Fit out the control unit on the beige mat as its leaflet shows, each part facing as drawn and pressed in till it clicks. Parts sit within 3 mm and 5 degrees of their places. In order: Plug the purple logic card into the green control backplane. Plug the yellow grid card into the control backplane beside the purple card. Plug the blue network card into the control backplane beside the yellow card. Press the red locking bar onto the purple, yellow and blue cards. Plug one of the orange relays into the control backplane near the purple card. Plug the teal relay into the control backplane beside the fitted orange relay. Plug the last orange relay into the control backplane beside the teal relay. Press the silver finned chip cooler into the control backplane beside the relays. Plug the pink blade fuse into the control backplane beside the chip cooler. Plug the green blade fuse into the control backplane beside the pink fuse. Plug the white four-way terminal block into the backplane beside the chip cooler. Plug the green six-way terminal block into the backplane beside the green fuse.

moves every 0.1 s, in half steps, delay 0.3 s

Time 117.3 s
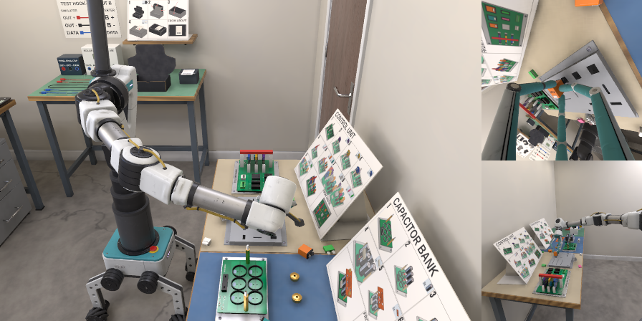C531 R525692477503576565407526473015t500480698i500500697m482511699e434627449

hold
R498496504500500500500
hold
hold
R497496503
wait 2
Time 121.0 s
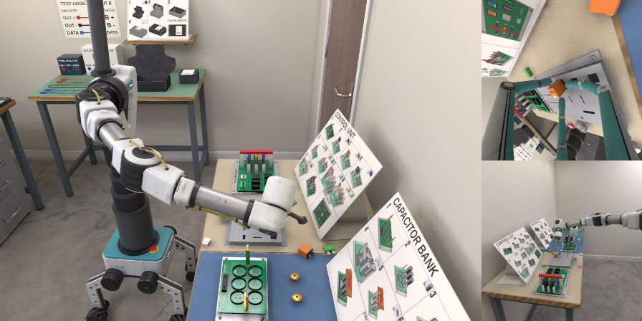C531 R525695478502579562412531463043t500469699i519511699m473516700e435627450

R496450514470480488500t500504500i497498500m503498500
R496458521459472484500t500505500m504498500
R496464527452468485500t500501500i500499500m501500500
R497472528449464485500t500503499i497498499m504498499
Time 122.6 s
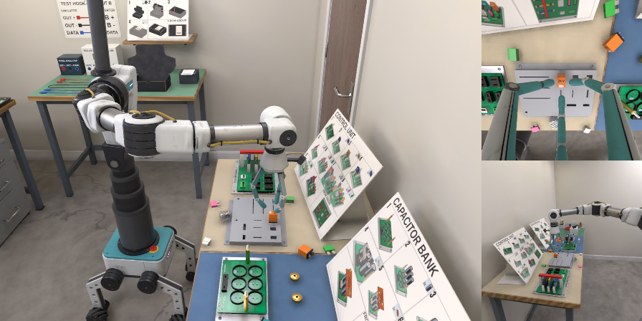C531 R524685482499600500446500416036t500475700i522512699m479512699e440605454

R499510506499500498500
R501524507500502497500
R499536506
R500536503
R498526501
R500514503499500498500t500503500i498499500m502499500
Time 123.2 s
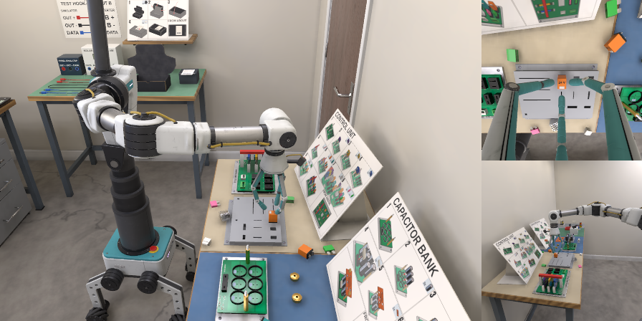C531 R525687483500600500446500416036t500475700i522512699m479512699e440606454

Rt500505500i496498500m504498500
Rt500505500i496498500m504498500
Rt500505500i496498500m504498500
Rt500505500i496498500m504498500
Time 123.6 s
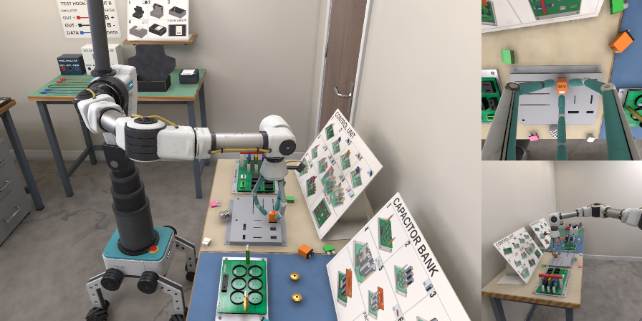C531 R525692482501600500445500416033t500477700i520511699m480512699e440608454

Rt500505500i496498500m504498500
Rt500503499i496498499m503498499
Rt500509497i488493496m511493496
Rt500515494i481488492m518489492
Rt500516494i479487491m520488492
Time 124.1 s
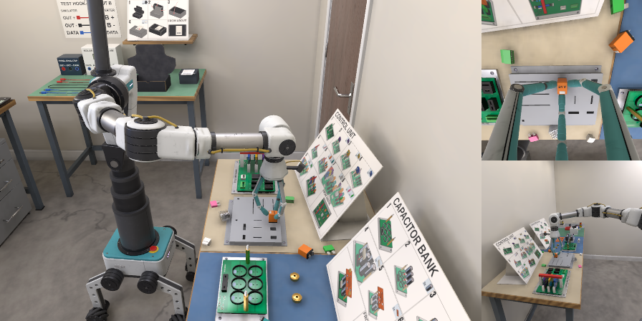C531 R525692483501600500446500416024t500483700i517510700m484510700e440608454

Rm519489492
hold
hold
R497474503t500524490i469480484m530483485
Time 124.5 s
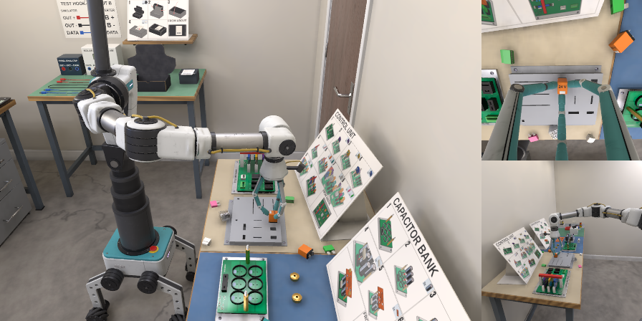C531 R525692483501600500446500416020t500485699i515510699m486508699e440608454

R498452507t500533485i458473476m541477477e500478503
R497440531t500533485i457472475m541476477
R496446562i457472474
R497462595
R498476615
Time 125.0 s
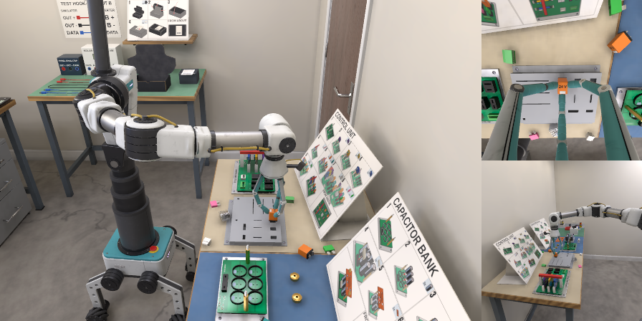C531 R525689483501600500446500416018t500486698i515510699m487508698e440607454

R497486626500500503500
R496492629
R496496629
R496498629i457471474m540477477e548494556
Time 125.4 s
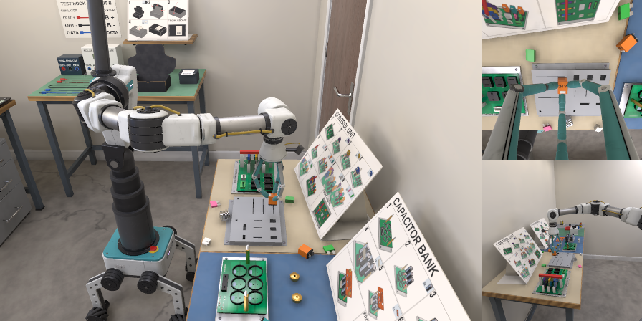C531 R525682498501600500446500416018t500487698i515510699m488508698e446602460

R496502629e545492559
R495504627502498499500
R495510625
R494516620
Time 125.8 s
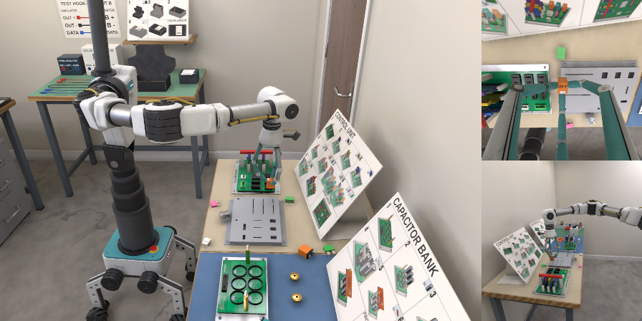C531 R525682517500600500445500416018t500487698i515510699m488508698e452602467

R498522602
R499524578
R498518545i458470474
hold
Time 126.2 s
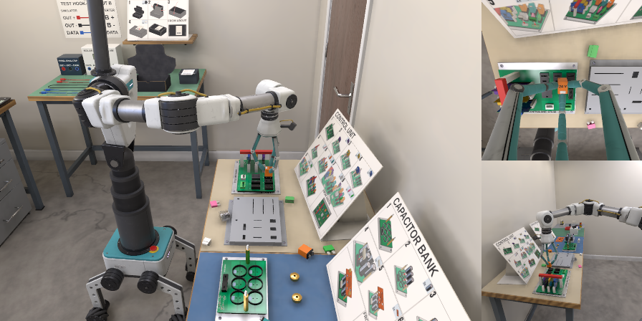C531 R525684539500600500446500416018t500487698i515510699m488508698e460601478

R498500507
R497498503500500500500
hold
R498498501i456471473m539477478
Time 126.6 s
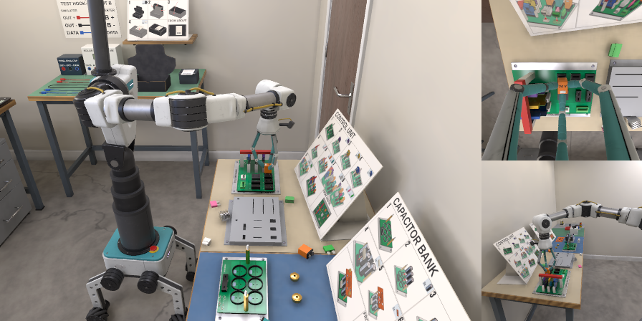C531 R525687549500600500446500416018t500486698i515509699m488508698e464603484

hold
R498496501
hold
hold
hold
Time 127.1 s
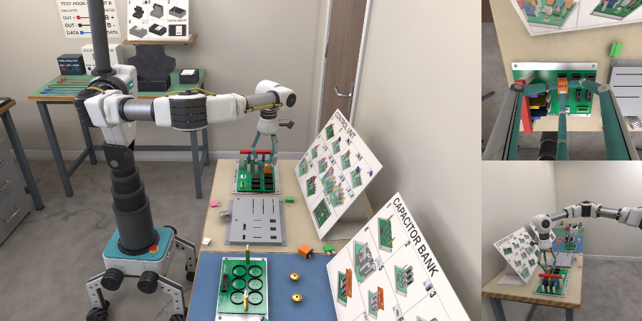C531 R525687549500600500446500416018t500486698i515509699m489509698e464603484

hold
R498498501
hold
Rt501532486i456470472m538476478
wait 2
R499502506495502497500
R501504507492506493500
R499508508492506493500
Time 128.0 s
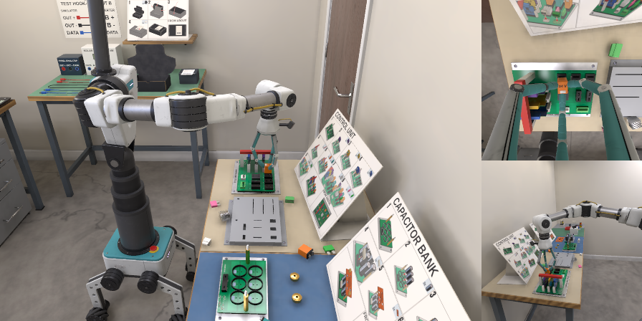C531 R525687549500600500446500416018t500486698i515509699m488508698e464603484

R499508506493504495500
R498510504496502498500
R498512504
R497514503
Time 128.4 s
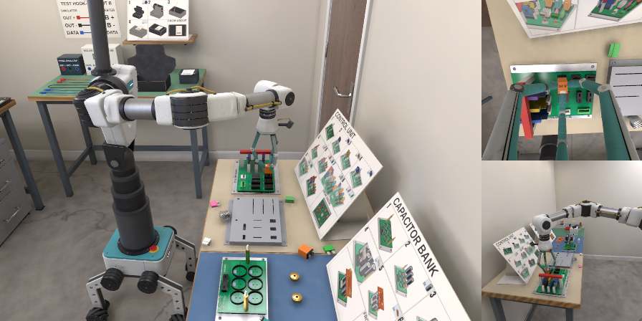C531 R525689549503600497444499417018t500486698i515509699m488508698e465602485

R498520501
R500524500t501532486m537476479
R500530500t501532486i457471473
R499534498
